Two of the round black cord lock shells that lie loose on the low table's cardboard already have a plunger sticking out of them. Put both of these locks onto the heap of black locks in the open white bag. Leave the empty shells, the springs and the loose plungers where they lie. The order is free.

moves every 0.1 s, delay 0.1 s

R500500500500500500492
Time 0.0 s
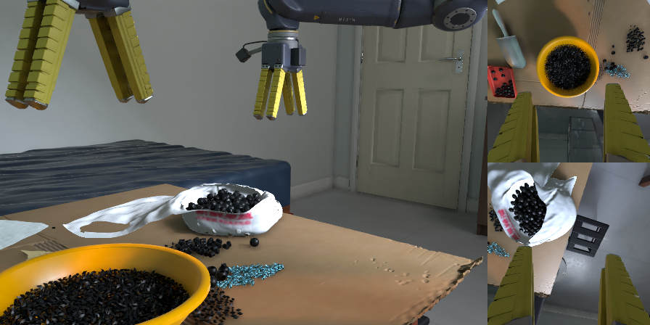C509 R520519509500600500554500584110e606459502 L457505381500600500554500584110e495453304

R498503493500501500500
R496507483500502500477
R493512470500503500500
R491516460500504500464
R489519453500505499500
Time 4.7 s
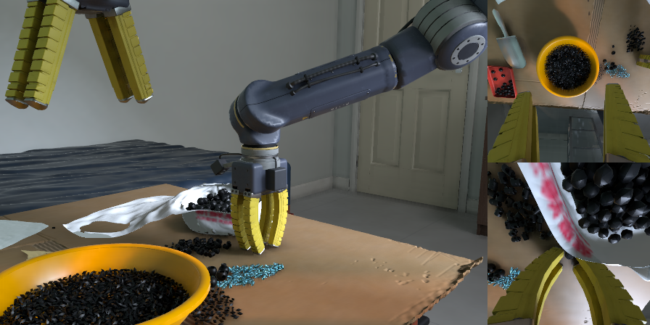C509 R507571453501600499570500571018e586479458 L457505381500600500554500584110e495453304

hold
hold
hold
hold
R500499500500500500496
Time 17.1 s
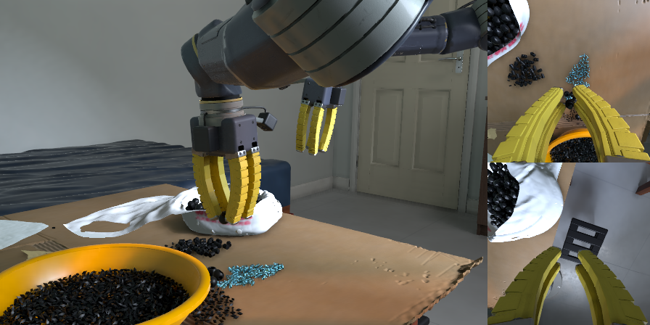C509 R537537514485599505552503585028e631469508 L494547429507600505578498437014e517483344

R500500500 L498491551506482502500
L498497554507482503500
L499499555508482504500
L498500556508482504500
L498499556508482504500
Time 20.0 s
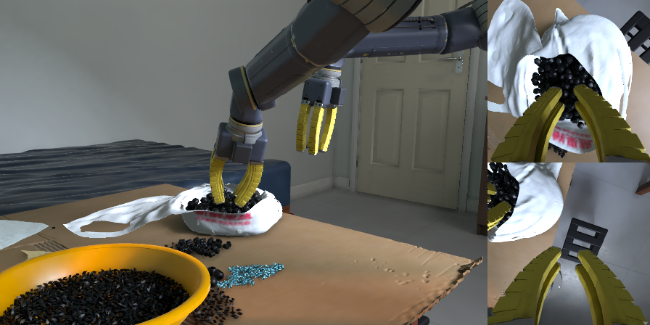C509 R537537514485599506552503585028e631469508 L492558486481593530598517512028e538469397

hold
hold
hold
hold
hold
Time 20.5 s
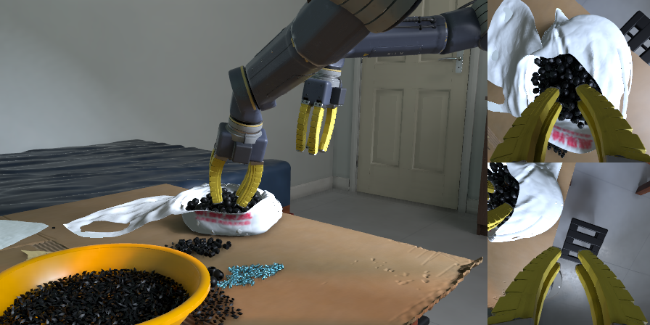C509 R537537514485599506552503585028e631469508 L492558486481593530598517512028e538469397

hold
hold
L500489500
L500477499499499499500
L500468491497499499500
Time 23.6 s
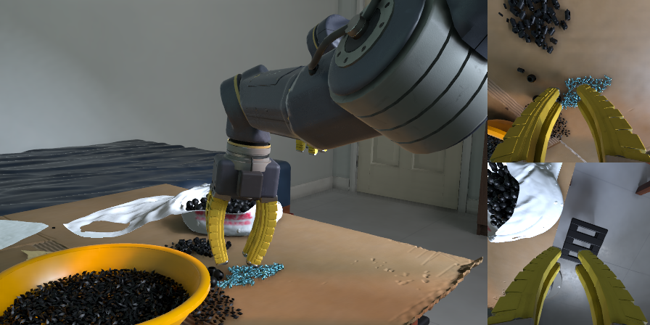C509 R537537514485599506552503585028e631469508 L496566424489599503598511518028e532496342

L496503499
L496502499
L497501499
L497501499
L497501499
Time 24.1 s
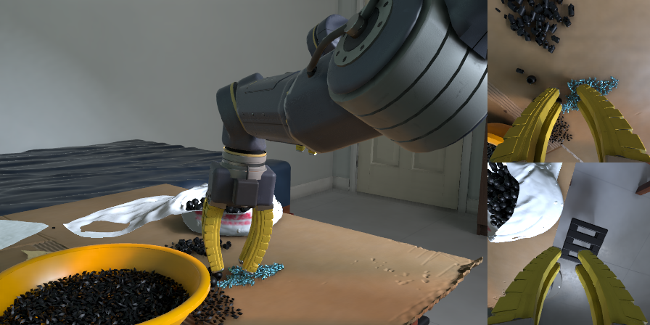C509 R537537514485599506552503585028e631469508 L495568423489599503598511518028e531496342

L498499499
L499495500
L500490500
L500484501
L501481500
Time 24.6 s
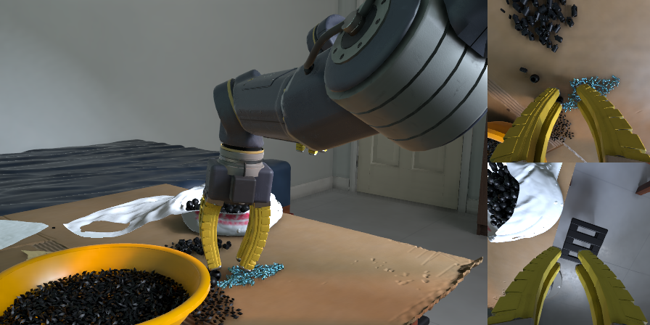C509 R537537514485599506552503585028e631469508 L494566423489599503598511518028e531495341

L501486501
L501494500
L500498500
hold
hold
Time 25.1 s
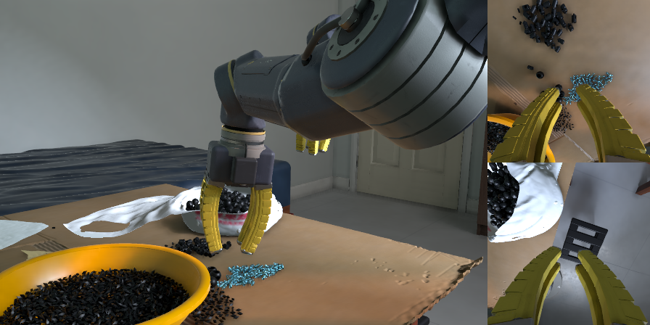C509 R537537514485599506552503585028e631469508 L494560423488599503598511518028e530495340

hold
L500489500
L500477500500500500508
L500463500
L502454499500500499540
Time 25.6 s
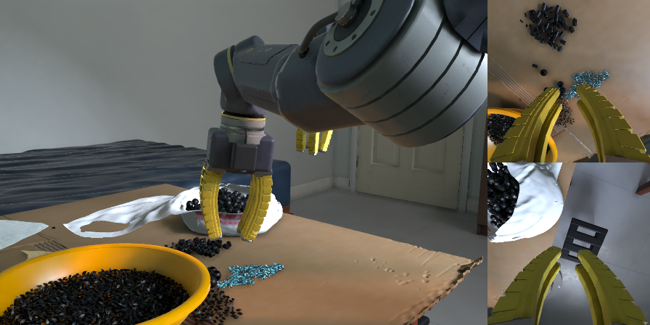C509 R537537514485599505552503585028e631469508 L494553423488599503598511518028e529494340

L505450497500500499540
L508452494499500500540
L509461493499500500540
L507472495499500499540
L504486498499500499540
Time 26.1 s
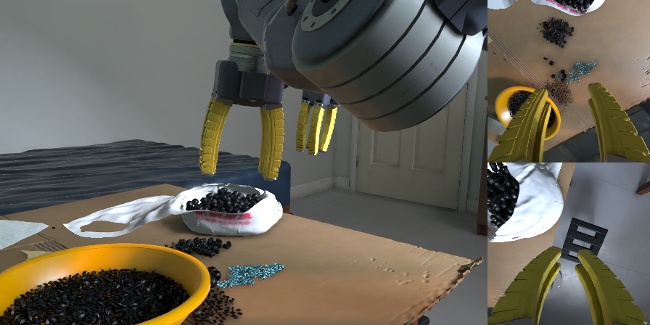C509 R537537514485599505552503585028e631469508 L498530421488599504598511518068e524491337

L501495500499500499540
L500500500500500499535
L500500500500500500500
hold
hold
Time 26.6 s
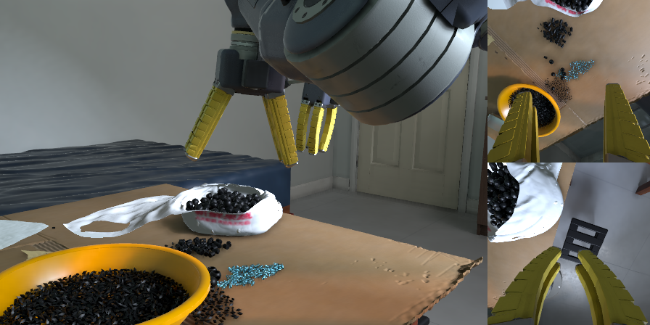C509 R537537514485599506552503585028e631469508 L498527420489599503598511518110e523490337

hold
hold
hold
hold
hold
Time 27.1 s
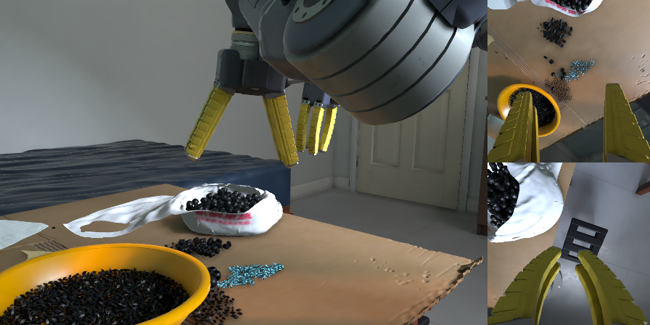C509 R537537514485599506552503585028e631469508 L498527420489599503598511518110e523490337

hold
hold
hold
hold
hold
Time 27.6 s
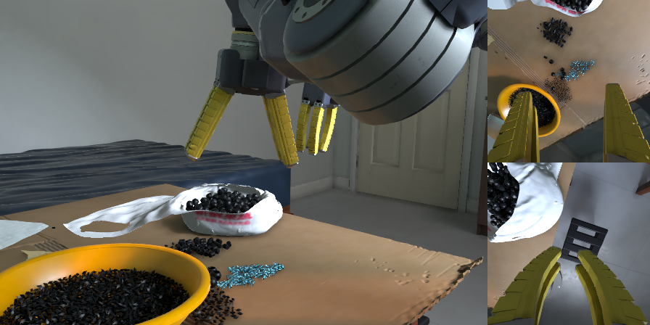C509 R537537514485599506552503585028e631469508 L498527420489599503598511518110e523490337

done
